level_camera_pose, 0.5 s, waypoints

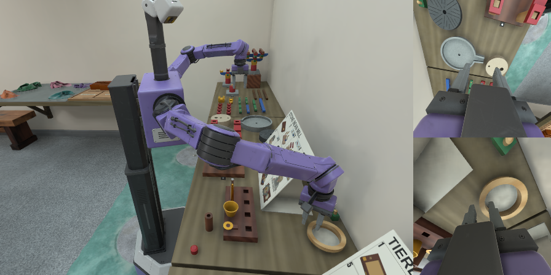R 324 607 502, 0 100 0, 81 0 -59, 31. L 180 351 1280, 0 100 0, -100 0 8, 54. Base. Camera 1434, -2 47 88, 100 4 0
R581652376500600500581500441031 L545588570500600500400500508054 B500500500

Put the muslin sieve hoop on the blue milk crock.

R581657375500600501580500440031
